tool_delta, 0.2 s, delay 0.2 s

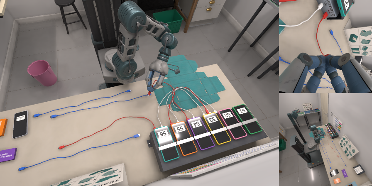R 80 689 431, -33 65 -69, -83 -54 -11, 0, tips 0 -9 158, 9 0 158, 0 9 158, -9 0 159. Base. Camera 1668, 2 86 50, 100 -2 0

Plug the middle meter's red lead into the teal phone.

R547494529514516482500t500530478i458500463m500458464r544500461 B500500500
